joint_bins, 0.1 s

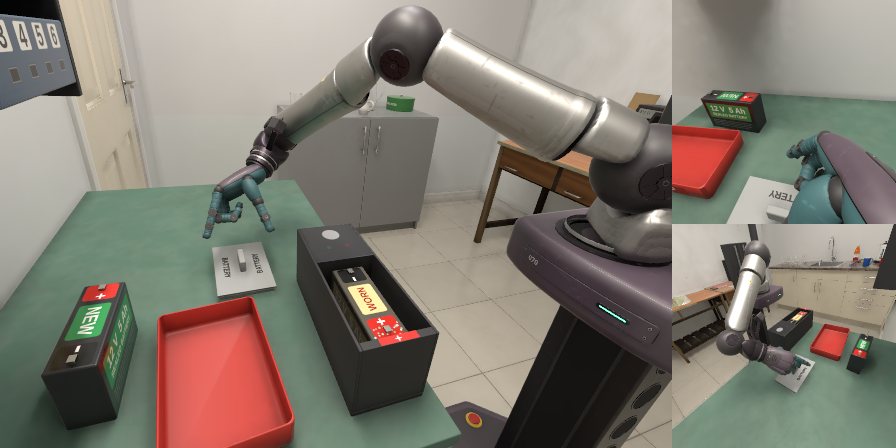R joints 38 70 -29 58 -97 -85 111, 555 -328 90, 0 67 -74, 100 0 0, 70, tips 15 -11 123, 16 104 124, 6 44 79, -10 40 66, -21 39 60. Torso joints 698. Base. Camera 591 269 410, -32 -83 -46, -94 33 6

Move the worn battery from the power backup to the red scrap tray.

128 128 128 128 128 128 128 191 128 128 128 128 128 128 128 129 128 128 128 128 128 128 128 128 128 128 128
